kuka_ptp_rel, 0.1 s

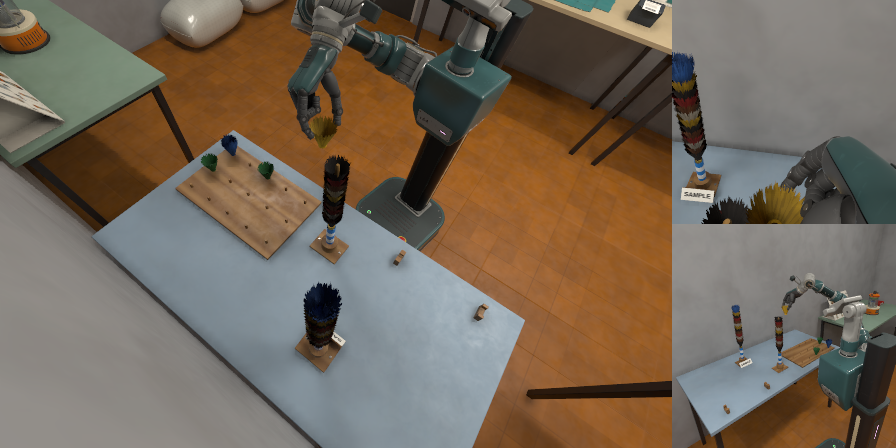R joints 121 33 -77 84 -89 83 -108, 573 -12 451, 5 45 -89, 99 -10 1, 32, tips 15 14 125, 15 79 125, 6 43 69, -10 41 62, -22 40 56. Torso joints 504. Base. Camera 904 331 898, -38 -32 -87, -72 69 6

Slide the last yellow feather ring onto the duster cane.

PTP_REL {A1 0.01, A2 -0.19, A3 0.00, A4 -0.01, A5 -0.06, A6 -0.01, A7 0.19}
GRIP(17.2)
